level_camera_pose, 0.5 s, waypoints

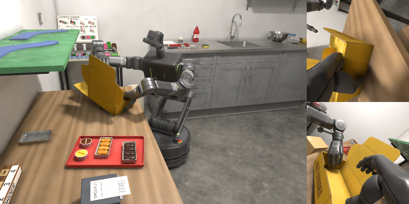R -287 409 1306, 8 90 -43, 39 -42 -82, 79, tips 15 0 124, 22 94 126, 5 93 125, -12 93 122, -27 91 108. L -159 573 1136, -51 82 -27, 52 5 -85, 3, tips 20 -44 123, 21 -64 125, 4 -59 125, -12 -55 121, -27 -58 109. Base. Camera 595, 1 42 91, 100 -2 0
R428602577508590457539458418079t500500500i500500500m500500500r500500500l500500500 L460643534449582473552505415003t500500500i500500500m500500500r500500500l500500500 B500500500

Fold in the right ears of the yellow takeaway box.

R433605594531586460560450438078t501500500i499500500l499503498 L460644534449582473552505415000t494483492i500512497m500501500
